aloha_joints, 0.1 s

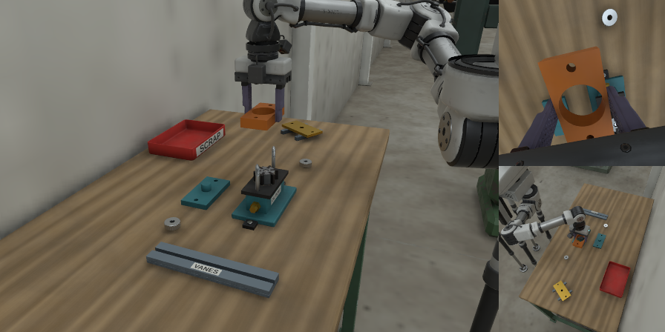R joints 77 107 -74 113 -68 97 -51, 644 -125 1038, 0 1 -100, -100 0 0, 60. Torso joints 610. Base. Camera 347 662 1316, 35 -83 -43, -92 -38 -2
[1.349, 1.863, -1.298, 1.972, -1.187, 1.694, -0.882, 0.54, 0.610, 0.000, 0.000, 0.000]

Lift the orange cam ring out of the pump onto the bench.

[1.365, 1.806, -1.381, 1.933, -1.282, 1.660, -0.966, 0.45, 0.611, 0.000, 0.000, 0.000]
